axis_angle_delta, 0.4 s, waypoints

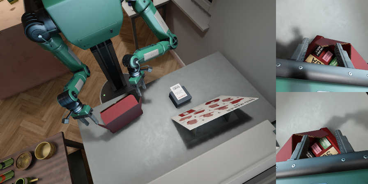R 475 -270 243, 48 9 -87, -43 -84 -32, 60. L 445 80 244, 48 -1 -88, 58 -75 32, 60. Base. Camera 829 -61 1049, -43 13 -89, 47 88 -10

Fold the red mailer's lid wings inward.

right position: 5.0 1.5 -1.4; rotation: 0.69 0.49 -0.53 22.7; gripper: 9.3
left position: 5.1 -0.4 -1.6; rotation: -0.76 0.34 0.54 22.1; gripper: 9.0
base: 0.0 0.0 0.0
